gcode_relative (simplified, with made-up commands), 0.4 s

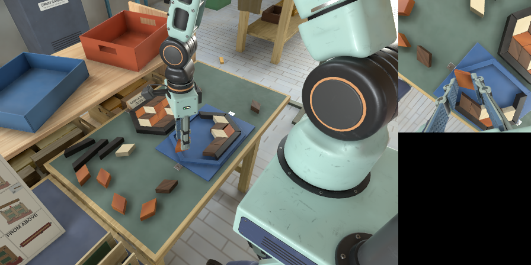R 382 -36 793, 1 1 -100, 84 -55 0, 33. Base. Camera 28 350 1343, 43 -56 -71, -79 -61 0

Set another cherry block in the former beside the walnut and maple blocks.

G91 G1 X-20.9 Y-76.1 Z-7.2 A0.0 B-0.2 C26.6 S29.3
